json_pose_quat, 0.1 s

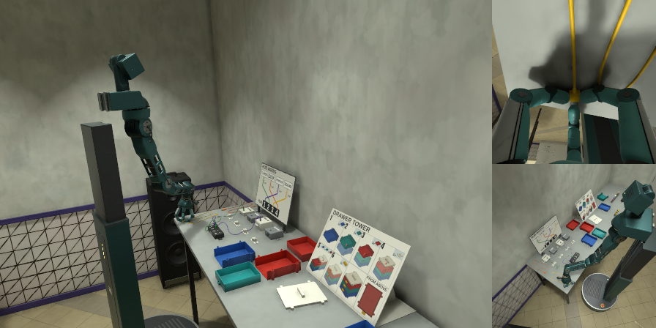R 363 233 2, -27 -3 -96, -39 -91 14, 18, tips 0 -17 137, 16 9 137, -14 8 137. Base. Camera -496 -1641 825, 58 78 -23, 79 -60 -6
{"arm": {"position": [0.363, 0.233, 0.002], "rotation": [0.045, 0.969, -0.205, -0.129], "gripper": 0.018, "thumb": [0.000, -0.017, 0.137], "index": [0.016, 0.009, 0.137], "middle": [-0.014, 0.008, 0.137]}, "base": [0.000, 0.000, 0.000]}

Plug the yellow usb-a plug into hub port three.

{"arm": {"position": [0.362, 0.233, 0.001], "rotation": [0.045, 0.969, -0.205, -0.130], "gripper": 0.001, "thumb": [0.000, -0.014, 0.134], "index": [0.010, 0.006, 0.133], "middle": [-0.009, 0.005, 0.134]}}
